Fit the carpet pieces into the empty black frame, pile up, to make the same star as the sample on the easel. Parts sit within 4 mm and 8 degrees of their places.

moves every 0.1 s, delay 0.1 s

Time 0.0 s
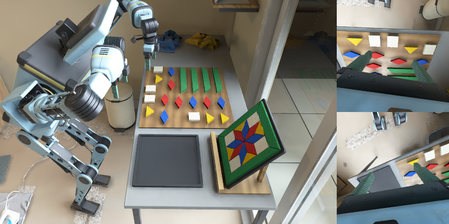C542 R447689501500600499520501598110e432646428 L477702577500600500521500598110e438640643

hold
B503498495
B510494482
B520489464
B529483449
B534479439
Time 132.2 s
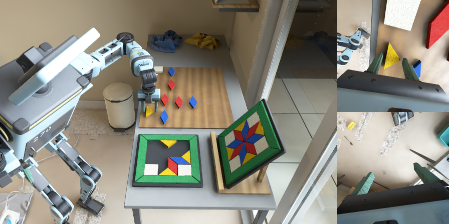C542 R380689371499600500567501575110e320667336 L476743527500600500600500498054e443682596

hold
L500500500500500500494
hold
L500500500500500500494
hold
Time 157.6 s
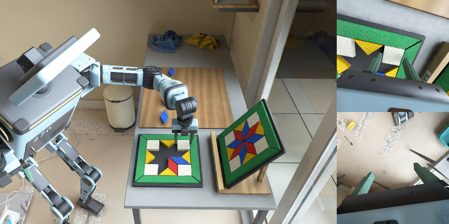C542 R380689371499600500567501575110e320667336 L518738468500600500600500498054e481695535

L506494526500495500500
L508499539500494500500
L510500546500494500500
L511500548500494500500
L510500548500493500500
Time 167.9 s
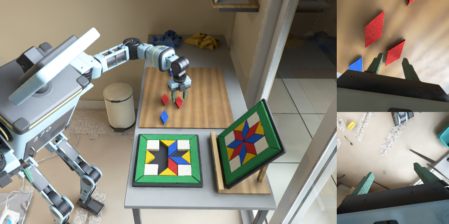C542 R380689371499600500567501574110e320667336 L515738544500600500593500536054e452685589

L500500500
hold
L500501500
L500506500
L500510500
L500511500
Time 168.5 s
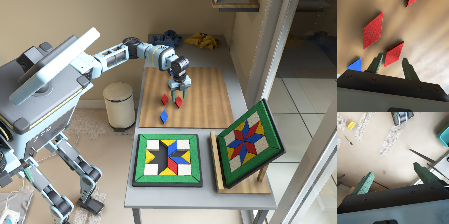C542 R380689371499600500567501575110e320667336 L515739545500600500593500536054e452685590

L500509500
L500505500
hold
hold
L500500500500500500494
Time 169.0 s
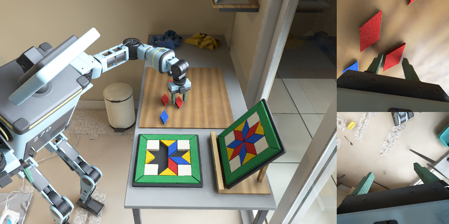C542 R380689371499600500567501575110e320667336 L515743545500600500593500536054e452686590

hold
L500500500500500500494
hold
L500500500500500500494
hold
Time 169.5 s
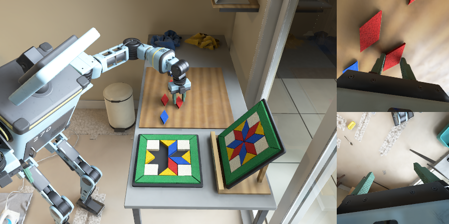C542 R380689371499600500567501575110e320667336 L515743545500600500593500536040e452686590

L500500500500500500494
hold
L500500500500500500494
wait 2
L500491499
L500483497
L500482493500503500500
L500488486500508500500
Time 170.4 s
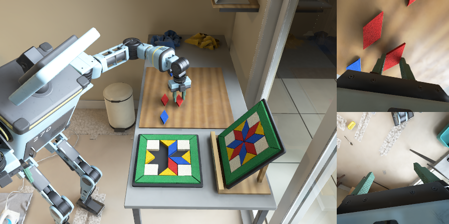C542 R380689371499600500567501575110e320667336 L515738544500600500593500536039e452686590

L499494472500512500500
L498498460500516500500
L498500453500517500500e522505478
L499500451500517501500e523506474
L499499450500518500500e523508471
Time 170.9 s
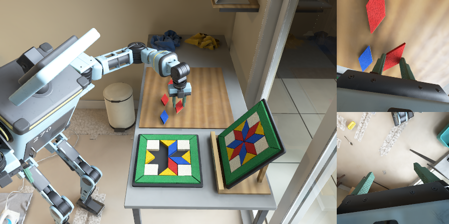C542 R380689371499600500567501575110e320667336 L515736526500600500599500510039e459688583

L498501450500518500500e521507471
L498501451500517500500
L498499451499517500500
L498499450499517500500
L498500450500517500500
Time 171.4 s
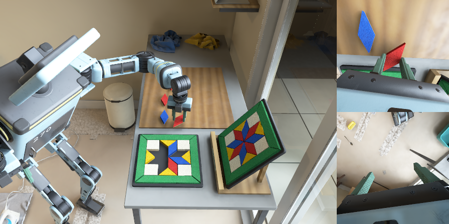C542 R380689371499600500567501575110e320667336 L514736499500600499597500478039e471692566

L499501451500517500500
L499500451500518499500
L498500451500518499500e511499460
L498500451500517500500e509497458
L498502453500517500500
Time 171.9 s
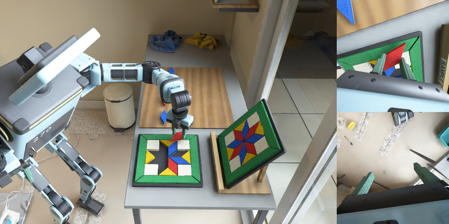C542 R380689371499600500567501575110e320667336 L513736473500600500585500447039e479693544

L499504456500517500500
L499507467499514500500
L500507480499509499500
L500505491500505499500
hold
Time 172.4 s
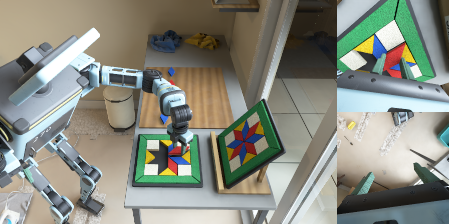C542 R380689371499600500567501575110e320667336 L512738455500600500570500428039e481694526

hold
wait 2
L500502501
L501503501
L501505501
L501507501
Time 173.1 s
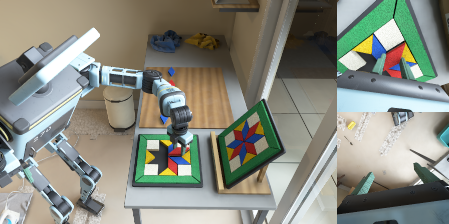C542 R380689371499600500567501575110e320667336 L512739455500600500569500428039e481694525

L501507500
L501506500
hold
hold
hold
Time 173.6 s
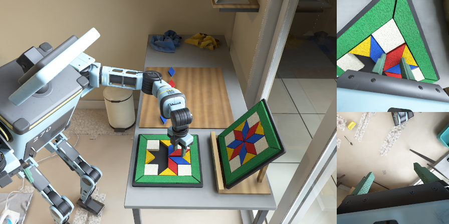C542 R380689371499600500567501574110e320667336 L512742455500600500569500428039e481696525

L500500500499500500510
L500500500499500500508
L500500500500500500500
hold
hold
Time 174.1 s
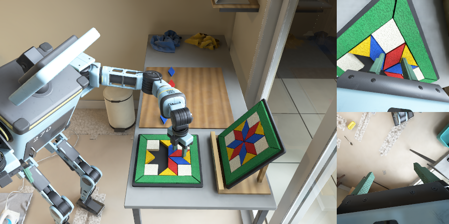C542 R380689371499600500567501575110e320667336 L512742455500600499569500428047e481696525

hold
L500493501500500500507
L500485502
L500484507500499500500
L500489514500498500500
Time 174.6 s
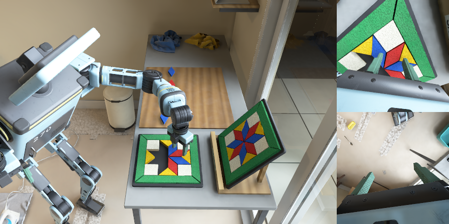C542 R380689371499600500567501575110e320667336 L512738456500600499569500428054e481695526

L499494529500497500500
L498498543500497501500e496499542
L498500551500497501500e493498548
L498500552500497500500e490497549
L498500552500497500500
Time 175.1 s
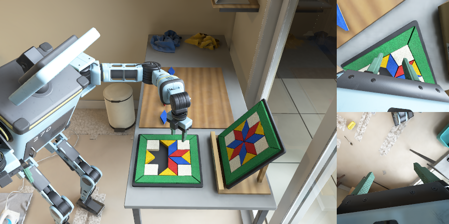C542 R380689371499600500567501575110e320667336 L512736476500600499573499432054e480693542

L498501553500496501500
L498500553500496501500
L498500553500497500500
L498500553500497500500
L498500553500496501500
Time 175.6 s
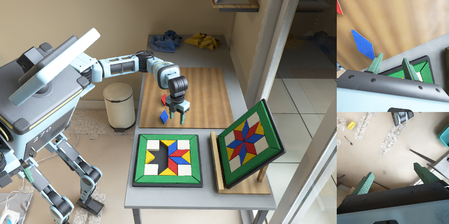C542 R380689371499600500567501575110e320667336 L511736504500600499577499436054e471692567

L498500553500496501500
L498500553500496500500
L498500553500497500500
L498500553501497500500
L498500553501496500500
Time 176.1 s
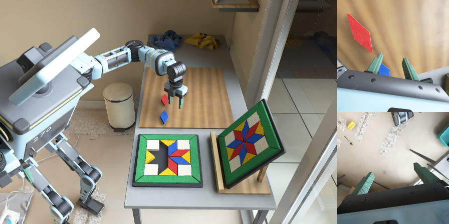C542 R380689371499600500567501575110e320667336 L510736533500600499581499441054e456687586

L498500553500496500500
L498500553500496500500
L498500553500497500500
L498500554500497500500
L498500553500496500500e479494512
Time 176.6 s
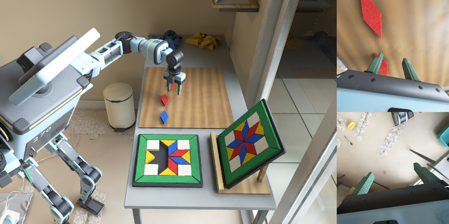C542 R380689371499600500567501575110e320667336 L509736561500600499585500447054e442681597

L498500553501496500500
L498500553501497500500
L497500554501497500500
L498500553500496500500
L498500553500496500500
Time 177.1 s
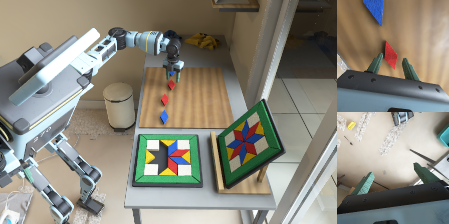C542 R380689371499600500567501575110e320667336 L508736590500600499588500453054e432677602

L498500553501496500500
L498501552501496500500
L498503548501497500500
L498504536501498499500
L499504522501498499500
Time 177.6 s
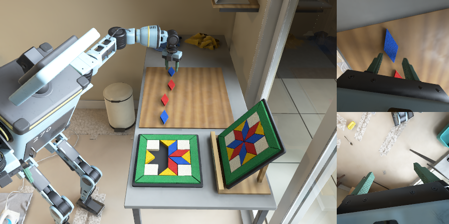C542 R380689371499600500567501575110e320667336 L507737617500600499591500459054e431677602

L500502510
hold
hold
hold
L500507499
